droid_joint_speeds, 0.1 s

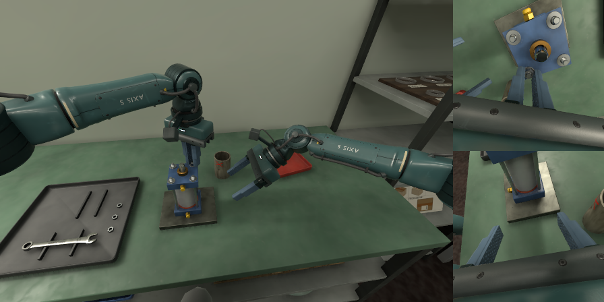R joints 73 46 -85 91 -58 53 -63, 492 -84 94, -1 77 -64, 100 0 -1, 85. L joints 96 12 -92 72 -84 92 -155, 523 26 164, -1 1 -100, 56 83 1, 13. Torso joints 410. Base. Camera 115 -11 501, 79 -10 -61, -13 -99 0

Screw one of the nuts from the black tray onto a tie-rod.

[0.01, 0.00, 0.00, 0.01, 0.00, 0.00, 0.01, 0.22, 0.08, -0.01, -0.11, -0.01, 0.10, -0.06, 0.68, 0.91, -0.003, 0.000, 0.000, 0.00]
